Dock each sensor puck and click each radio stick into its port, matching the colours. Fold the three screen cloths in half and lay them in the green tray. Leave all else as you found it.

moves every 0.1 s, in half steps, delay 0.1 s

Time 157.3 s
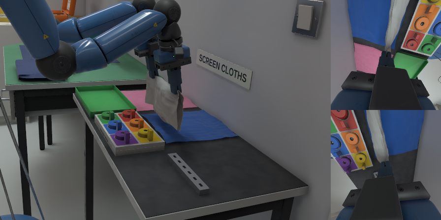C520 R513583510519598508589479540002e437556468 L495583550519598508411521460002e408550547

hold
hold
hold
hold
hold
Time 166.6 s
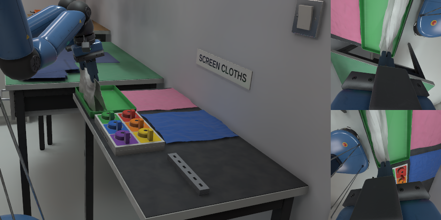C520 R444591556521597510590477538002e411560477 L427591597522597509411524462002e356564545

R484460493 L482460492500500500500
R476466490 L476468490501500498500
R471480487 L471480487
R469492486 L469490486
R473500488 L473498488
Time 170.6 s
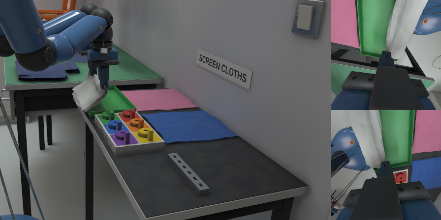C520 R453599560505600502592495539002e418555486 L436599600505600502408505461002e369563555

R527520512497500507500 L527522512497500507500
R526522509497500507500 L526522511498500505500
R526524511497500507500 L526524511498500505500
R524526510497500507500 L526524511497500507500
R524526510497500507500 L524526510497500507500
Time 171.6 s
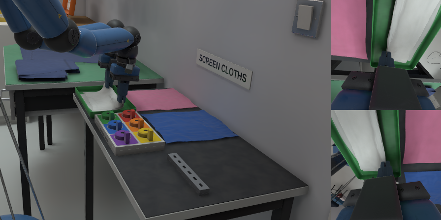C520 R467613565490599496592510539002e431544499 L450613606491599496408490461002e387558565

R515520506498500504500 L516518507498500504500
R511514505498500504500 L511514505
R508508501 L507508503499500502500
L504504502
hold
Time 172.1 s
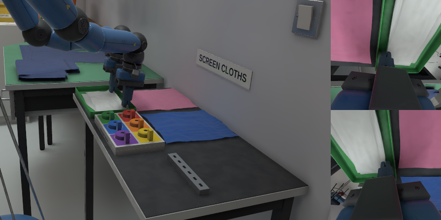C520 R470617567488599495591513539002e437538504 L453617608487599495409486461002e392556569

hold
R500500500499500502500
hold
R500498500500500500512 L500500500500500500512
hold
hold
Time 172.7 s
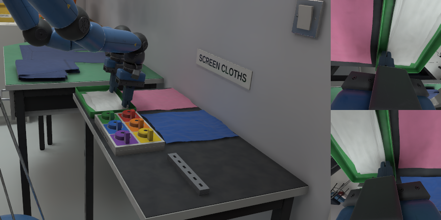C520 R470617567487599495591514539002e437537505 L453618608487599495409486461002e393556569

R500500500
hold
hold
hold
hold
R502486501 L500486500
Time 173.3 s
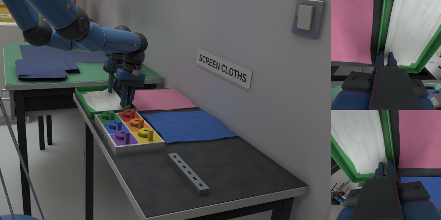C520 R470617567487599495591514539014e437537505 L453618608487599495409486461014e393556569

R504472502 L502472501
R505454502 L505456502
R507440503500500500508 L507440503500500500508
R511426500 L511424500
R516420494500500500514 L516420494500500500513
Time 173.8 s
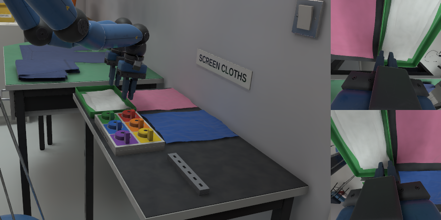C520 R472608567487599495591514539014e437538503 L454608608488599495409487461014e394555569

R530436472 L528440475
R539458451501500498500 L524474476501500498500
R528480460
L501500498
hold
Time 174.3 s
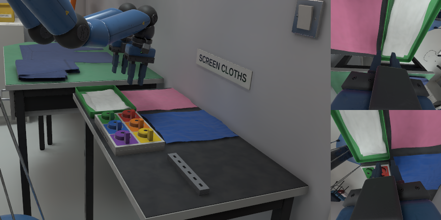C520 R479594560488599496591512539028e438542498 L459596605488599496409488461027e397554569

L499500502
hold
hold
hold
hold
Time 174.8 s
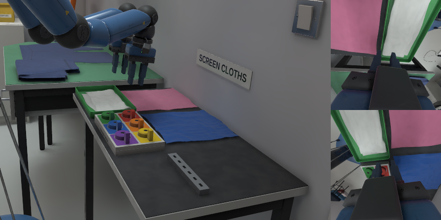C520 R479594560488599496591512539028e438541498 L459596605489599495409488461027e397553569

R509502489499500497500 L511500490501500498503
R523504477501500494506 L524502475502500496506
R536506463503500493500 L537502461503500493500
R545506452505500489511 L548502449505500489507
R552508440506500487500 L558502438506500487500
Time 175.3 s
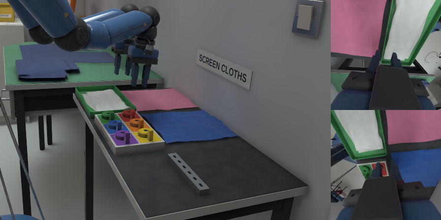C520 R483594556492600496592509539028e439543495 L464597600491600497408491461033e398553567

R556506433505500489504 L559502430503500488505
R554504427503500493500 L557500425501500492500
R550504426502500496505 L554500421502500496505
R547504422 L551500420
R547502422498500499505 L547500418498500499504
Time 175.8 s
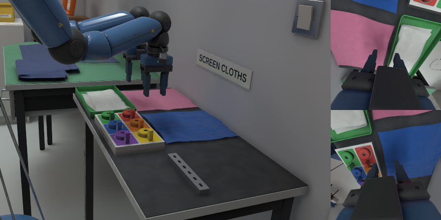C520 R498596537500600500592500539048e440549483 L479597581500600500408500461048e404552560

R545502422 L548498416
R545500422500500500504 L545498417500500500505
R543500421 L545498417
R543500423500500500504 L546500420500500500503
R539500430 L541500426
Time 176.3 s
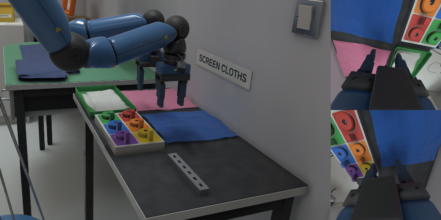C520 R510597516500600500592500539057e443551474 L492597558499600500408499461057e413547552

R535500439 L536498433498500499503
R529500449 L531498444
R522500459498500499503 L526498457
R517500470 L518498469
R511500479 L512498477
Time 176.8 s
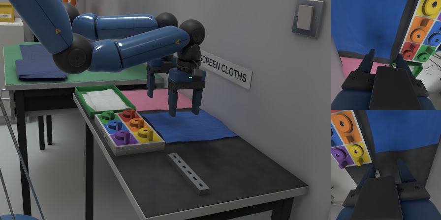C520 R519597500500600500592500539064e447551468 L502597541499600500408499461063e423539545

R506500487 L506500487
R502498496
hold
hold
hold
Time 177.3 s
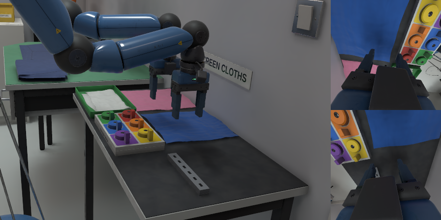C520 R521597497500600500592500539064e448550467 L504597538499600499408499461063e424537544

hold
B502501500
B507504500
B514509499
B520514499
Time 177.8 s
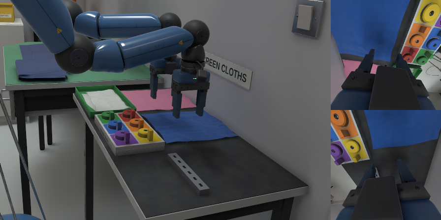C520 R522597498500600500592500539064e448550469 L505597539500600500408500461063e425537545

B525517499
R502502505 B527518499
B528518499
B526516499
B522514499
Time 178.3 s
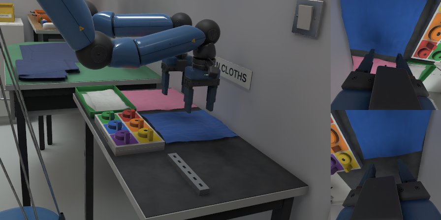C520 R532597512500600500592500539064e457550482 L515597553499600499408499461063e434537558

B516511499
B509506499
hold
hold
hold
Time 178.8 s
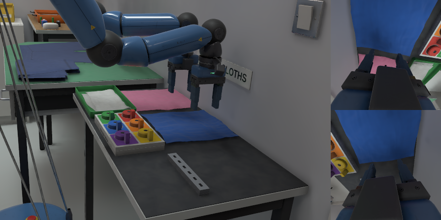C520 R536597518500600499592500539064e462550489 L519597559499600499408499461063e439537565

hold
hold
hold
hold
hold
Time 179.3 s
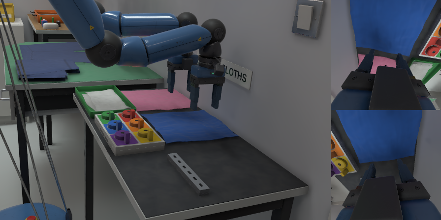C520 R536597518500600500592500539064e462550489 L519597559499600499408499461063e439537565

hold
R498502499 L498500499
R500512500e500514500 L500512500e500514500
R500528500e500530500 L500530500e500530500
R500538500e500540500 L500540500e500540500
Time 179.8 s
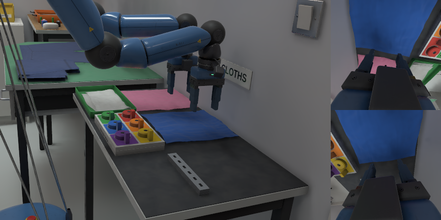C520 R535599517500600500592500539064e462551489 L518599558500600499408499461063e439538565

R500538500e500540500 L502538501e500540500
R500528500e500532500 L500528500e500532500
R500512500
hold
hold
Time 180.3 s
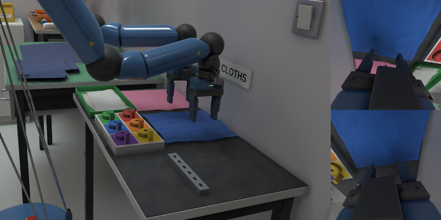C520 R536606517500600500592500539064e462560489 L519606558499600499408499461063e439547565

hold
hold
R500512500 L502512501
R499524502 L501526503
R501536503 L502534505
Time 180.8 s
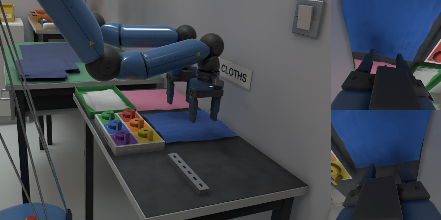C520 R536608517500600500592500539064e462560489 L519608559499600499408499461063e439546565

R502540501 L502540505501498498500
R500538500 L501538503
R500534500 L500534500
R500526500 L500524500
R500518500 L500518500
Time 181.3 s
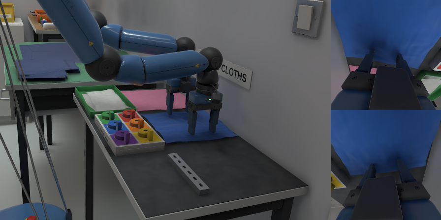C520 R536618518500600500592500539064e461560489 L519618559500600500408500461063e440545565

R500514500 L502514501
R500512500 L500512500
R500508500 L500510500
R500506500 L498508499
R500508500
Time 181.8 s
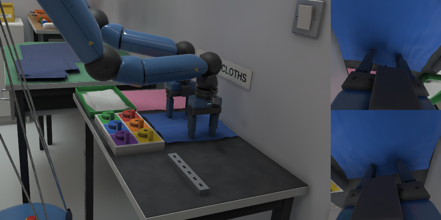C520 R536621518500600500592500539064e462560489 L519621559500600500408500461063e442544565

hold
hold
R500508500500498500492 L498508499500500500493
hold
hold
L498508499499500502504
